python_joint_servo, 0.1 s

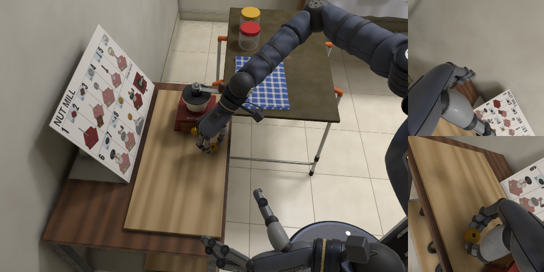R joints 74 68 -94 105 69 -37 15, 532 -282 41, 0 0 -100, 86 51 1, 22, tips 15 27 124, 24 64 125, 6 65 126, -9 40 59, -21 39 54. L joints 35 20 -15 137 23 -84 119, 535 100 362, 54 -84 -9, -79 -54 29, 96, tips 15 12 123, 21 -106 124, 4 -106 125, -13 -107 122, -28 -104 102. Torso joints 709. Base. Camera 598 330 900, -4 -60 -80, -100 7 -1
right.servo_j([1.290, 1.179, -1.643, 1.840, 1.209, -0.644, 0.263])
right.gripper.move(0.022)
right.move_thumb(0.015, 0.027, 0.124)
right.move_index(0.024, 0.064, 0.125)
right.move_middle(0.006, 0.065, 0.126)
right.move_ring(-0.009, 0.040, 0.059)
right.move_little(-0.021, 0.039, 0.054)
left.servo_j([0.603, 0.351, -0.260, 2.385, 0.406, -1.466, 2.081])
left.gripper.move(0.096)
left.move_thumb(0.015, 0.012, 0.123)
left.move_index(0.021, -0.106, 0.124)
left.move_middle(0.004, -0.106, 0.125)
left.move_ring(-0.013, -0.107, 0.122)
left.move_little(-0.028, -0.104, 0.102)
torso.move(0.709)
base.move(0.000, 0.000, 0.000)

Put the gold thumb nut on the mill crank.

right.servo_j([1.369, 1.211, -1.633, 1.861, 1.317, -0.707, 0.182])
right.gripper.move(0.008)
right.move_thumb(0.015, 0.038, 0.121)
right.move_index(0.023, 0.059, 0.124)
right.move_middle(0.006, 0.058, 0.123)
right.move_ring(-0.009, 0.041, 0.057)
right.move_little(-0.021, 0.040, 0.052)
left.servo_j([0.597, 0.352, -0.261, 2.386, 0.403, -1.462, 2.080])
torso.move(0.711)
